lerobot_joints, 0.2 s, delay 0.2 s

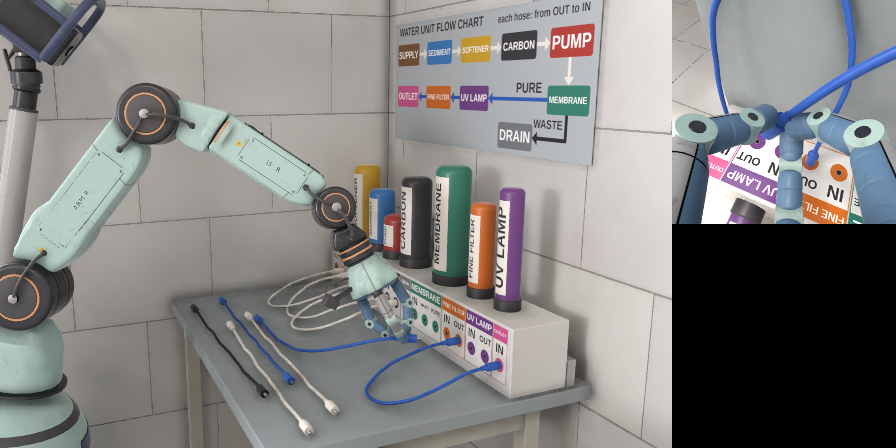R joints 22 20 93 -10 28 -80, 556 -267 94, 38 -31 -87, 42 90 -14, 6, tips 0 -14 145, 5 7 142, -5 9 144. Torso joints 128. Base. Camera 4 -1270 523, 39 90 -20, 92 -39 0
{"j1.pos": 22.3, "j2.pos": 19.8, "j3.pos": 93.4, "j4.pos": -10.1, "j5.pos": 28.4, "j6.pos": -79.9, "grip.pos": 4, "thumb_x.pos": 0.0, "thumb_y.pos": -13.7, "thumb_z.pos": 145.2, "index_x.pos": 4.9, "index_y.pos": 7.0, "index_z.pos": 141.6, "middle_x.pos": -4.6, "middle_y.pos": 9.3, "middle_z.pos": 144.2, "t1.pos": 128.1, "forward.pos": 0.0, "left.pos": 0.0, "turn_left.pos": 0.0}

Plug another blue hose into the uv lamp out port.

{"j1.pos": 27.0, "j2.pos": 27.3, "j3.pos": 82.5, "j4.pos": 11.1, "j5.pos": 30.9, "j6.pos": -118.4, "grip.pos": 13, "thumb_x.pos": 0.0, "thumb_y.pos": 11.4, "thumb_z.pos": 130.2, "index_x.pos": -15.1, "index_y.pos": -9.1, "index_z.pos": 124.5, "middle_x.pos": 19.4, "middle_y.pos": -11.7, "middle_z.pos": 121.1, "t1.pos": 128.1, "forward.pos": 0.1, "left.pos": 0.0, "turn_left.pos": 0.0}
